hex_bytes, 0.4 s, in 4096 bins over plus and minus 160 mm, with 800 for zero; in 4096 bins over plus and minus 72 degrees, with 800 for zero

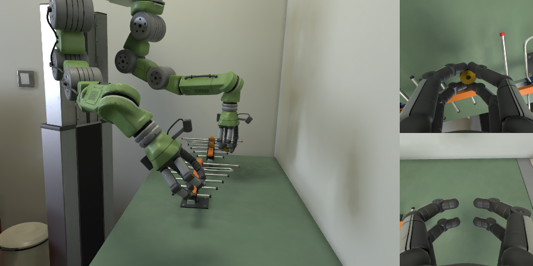R 8 267 677, 70 72 -3, -4 0 -100, 22, tips 19 -19 131, 18 19 131, -18 19 131, -18 -19 131. L 120 314 1223, 0 100 1, -42 1 -91, 0, tips 20 9 144, 18 -6 143, -18 -4 143, -18 7 143. Base. Camera 444, 1 20 98, 100 -4 0

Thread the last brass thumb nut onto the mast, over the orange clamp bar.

800800800800800800D238008008008008008008008008008008008007C2CA778E8038068C1FFF800800800800800800800800800800800800800800800
